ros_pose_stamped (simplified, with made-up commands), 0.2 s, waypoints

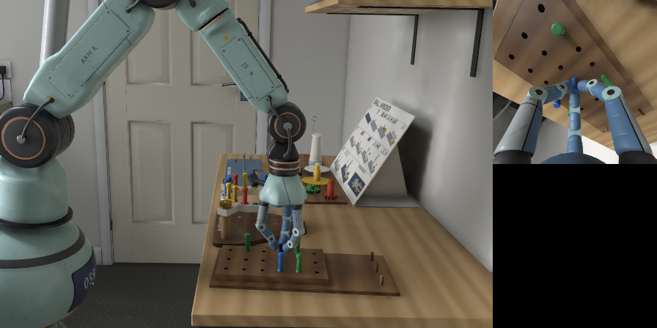R 450 -8 64, 0 0 -100, 98 18 0, 11, tips 0 -12 147, 12 7 147, -12 7 147. Base. Camera 350 -990 485, 2 97 -25, 100 -2 2
pose: {position: {x: 0.4503, y: -0.0082, z: 0.0639}, orientation: {x: 0.640, y: 0.769, z: 0.000, w: 0.000}}
gripper: {position: 0.0110}
thumb: {thumb_x: 0.0000, thumb_y: -0.0124, thumb_z: 0.1470}
index: {index_x: 0.0120, index_y: 0.0068, index_z: 0.1467}
middle: {middle_x: -0.0122, middle_y: 0.0074, middle_z: 0.1467}
base: {forward: 0.0000, left: 0.0000, turn_left: 0.000}

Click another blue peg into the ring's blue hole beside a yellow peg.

pose: {position: {x: 0.4503, y: -0.0082, z: 0.0644}, orientation: {x: 0.640, y: 0.769, z: 0.000, w: 0.001}}
gripper: {position: 0.0000}
thumb: {thumb_x: 0.0000, thumb_y: -0.0088, thumb_z: 0.1468}
index: {index_x: 0.0090, index_y: 0.0051, index_z: 0.1465}
middle: {middle_x: -0.0091, middle_y: 0.0053, middle_z: 0.1465}
base: {forward: 0.0001, left: 0.0000, turn_left: 0.000}
